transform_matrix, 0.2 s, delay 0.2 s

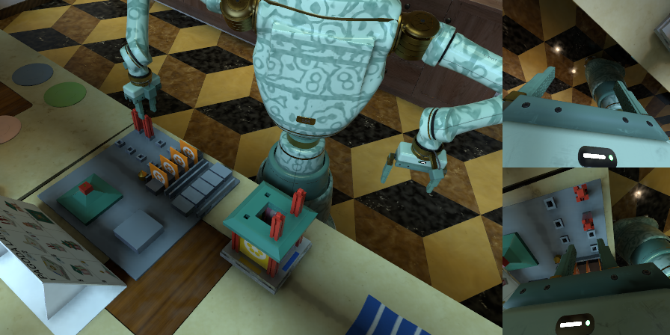R 200 -512 154, 0 0 -100, -91 41 0, 40. L 348 296 218, -1 -1 -100, 0 -100 1, 110. Base. Camera 1108 12 1009, -66 -12 -74, -23 97 5
right matrix: -0.410 -0.912 0.005 0.200 -0.912 0.410 0.001 -0.512 -0.003 -0.004 -1.000 0.154; gripper: 0.040
left matrix: 1.000 0.001 -0.008 0.348 0.001 -1.000 -0.009 0.296 -0.008 0.009 -1.000 0.218; gripper: 0.110
base: 0.000 0.000 0.000

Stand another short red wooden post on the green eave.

right matrix: -0.410 -0.912 0.004 0.179 -0.912 0.410 -0.002 -0.533 0.000 -0.004 -1.000 0.140
left matrix: 1.000 0.001 -0.009 0.348 0.001 -1.000 -0.008 0.296 -0.009 0.008 -1.000 0.218
